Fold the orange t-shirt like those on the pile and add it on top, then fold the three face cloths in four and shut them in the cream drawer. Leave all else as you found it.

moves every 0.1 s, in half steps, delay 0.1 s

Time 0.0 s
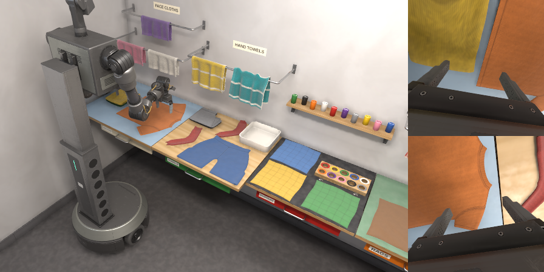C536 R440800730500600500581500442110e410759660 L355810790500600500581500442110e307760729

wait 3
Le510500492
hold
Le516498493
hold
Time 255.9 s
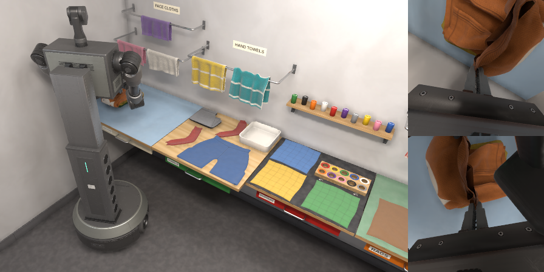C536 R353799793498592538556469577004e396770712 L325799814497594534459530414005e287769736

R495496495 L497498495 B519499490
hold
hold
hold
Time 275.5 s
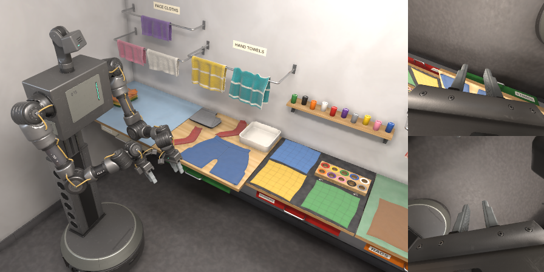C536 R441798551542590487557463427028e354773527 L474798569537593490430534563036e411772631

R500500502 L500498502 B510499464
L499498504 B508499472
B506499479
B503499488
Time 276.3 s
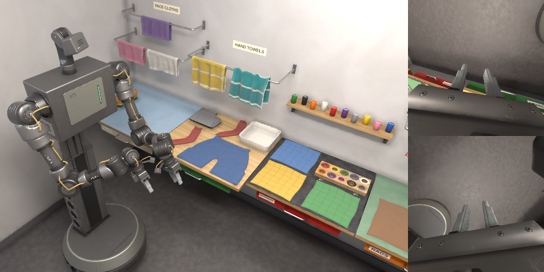C536 R439798537541590482548463421028e349773522 L474798552535592486438534570036e419772618

hold
B500500500
B502500500
B506500500
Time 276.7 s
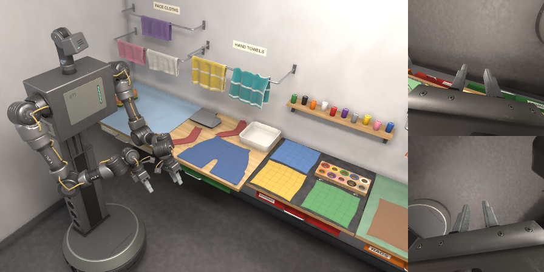C536 R439798537541590482548463421028e349773522 L474798552535592486438534570036e419772618

B512500501
B518500502
B523500503
B529500503
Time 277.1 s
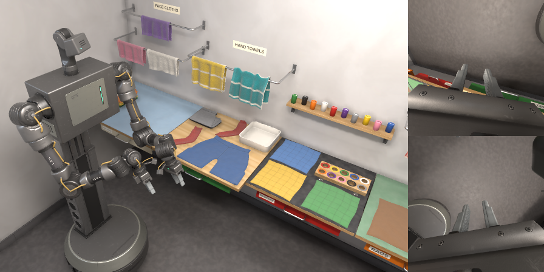C536 R443798533541590482548462421028e352773520 L478798548535592486438535571036e422772615

B535500504
B540500504
B544501504
B549501504
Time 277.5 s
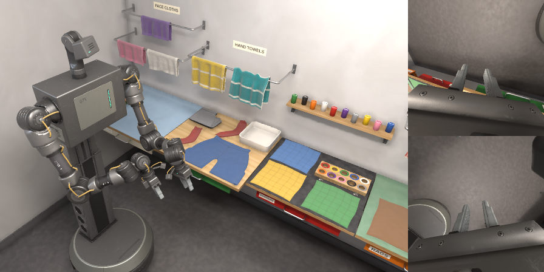C536 R455798525541590482548462421028e364773512 L490798540535592486438535571036e433772608

B553501503
B558501501
B562500501
B566500500
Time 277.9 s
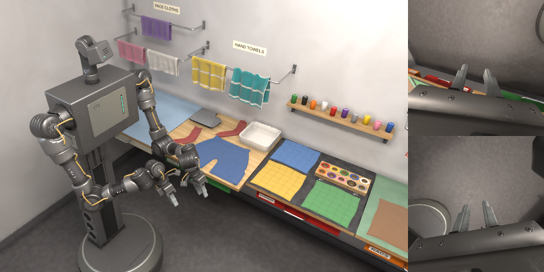C536 R474798513541590483549462421028e382773500 L509798529536592486437535570036e451772596

B569500501
B571501502
B574501501
B576500500
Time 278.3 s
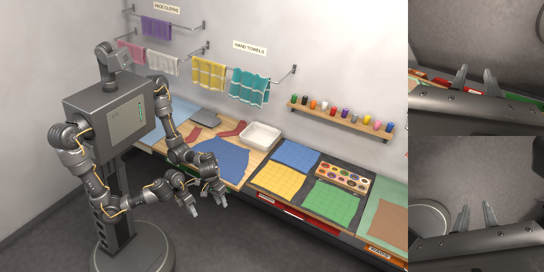C536 R498798497541590483549463421028e405773484 L533798513536592486437534570036e474772581

B577500499
B578500501
B579500502
B579500501
